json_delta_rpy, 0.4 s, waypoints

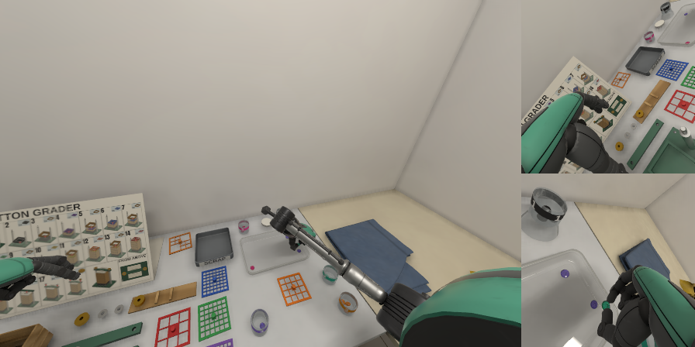R 460 -358 45, -12 -4 -99, 29 -96 0, 2, tips 17 34 106, 18 59 107, 6 44 67, -10 41 60, -21 41 54. L 403 269 251, 1 0 -100, -87 49 -1, 96, tips 15 12 123, 24 -105 124, 6 -106 125, -10 -40 66, -22 -39 60. Base. Camera 105 -36 617, 80 -35 -48, -39 -92 2

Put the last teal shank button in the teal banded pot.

{"right": {"position": {"x": -103.9, "y": -35.7, "z": 4.5}, "rotation": {"roll": 0.2, "pitch": 0.5, "yaw": -0.5}, "grip": 0.00, "thumb": {"thumb_x": 0.1, "thumb_y": 1.9, "thumb_z": -0.9}, "index": {"index_x": 0.0, "index_y": -1.2, "index_z": -0.5}, "middle": {"middle_x": 0.0, "middle_y": 0.0, "middle_z": -0.1}, "ring": {"ring_x": -0.1, "ring_y": 0.2, "ring_z": -0.1}, "little": {"little_x": 0.3, "little_y": 0.0, "little_z": -0.1}}, "left": {"position": {"x": -0.2, "y": 0.2, "z": 0.0}, "thumb": {"thumb_x": 0.0, "thumb_y": -0.3, "thumb_z": 0.1}, "index": {"index_x": -0.8, "index_y": -0.3, "index_z": -0.1}, "ring": {"ring_x": -0.1, "ring_y": -0.1, "ring_z": 0.0}, "little": {"little_x": 0.6, "little_y": 0.0, "little_z": 0.4}}}
